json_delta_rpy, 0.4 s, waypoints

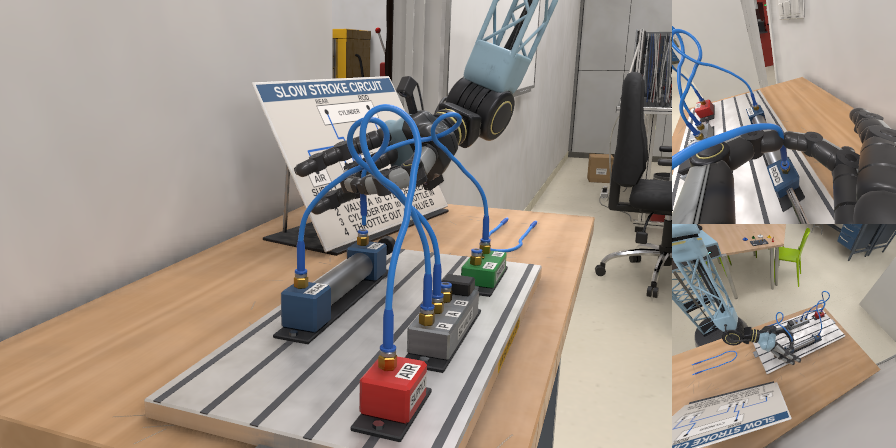R 879 186 146, 60 72 -33, 74 -67 -12, 0, tips 0 -13 158, 30 94 176, 0 8 159, -30 94 177. Base. Camera 783 1074 319, 14 -96 -24, -99 -14 0

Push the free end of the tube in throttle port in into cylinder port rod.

{"arm": {"position": {"x": 1.7, "y": 2.3, "z": -10.3}, "rotation": {"roll": -0.1, "pitch": 0.5, "yaw": 0.0}, "thumb": {"thumb_x": 0.0, "thumb_y": 14.6, "thumb_z": -8.9}, "index": {"index_x": 0.0, "index_y": -0.4, "index_z": -0.6}, "middle": {"middle_x": 0.0, "middle_y": -23.4, "middle_z": -15.4}}, "base": {"forward": -0.2, "left": 0.0, "turn_left": 0.0}}
